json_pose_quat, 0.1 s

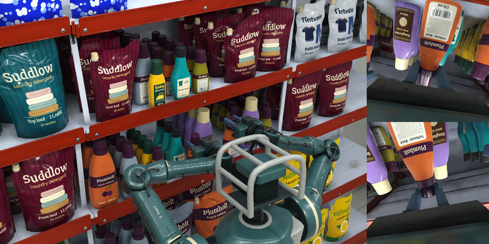R 431 -226 1252, 100 -1 -5, 1 100 1, 32. L 442 -67 1197, 98 -14 -14, 14 99 0, 39. Base. Camera -830 854 2121, 73 -50 -47, -56 -83 0
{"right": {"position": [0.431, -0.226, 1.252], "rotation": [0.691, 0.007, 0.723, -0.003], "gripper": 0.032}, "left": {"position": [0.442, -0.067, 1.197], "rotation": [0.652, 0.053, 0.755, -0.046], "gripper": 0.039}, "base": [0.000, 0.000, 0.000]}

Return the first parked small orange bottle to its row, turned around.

{"right": {"position": [0.452, -0.172, 1.239], "rotation": [0.690, 0.010, 0.723, -0.005], "gripper": 0.000}, "left": {"position": [0.434, -0.005, 1.203], "rotation": [0.653, 0.040, 0.755, -0.038], "gripper": 0.000}}
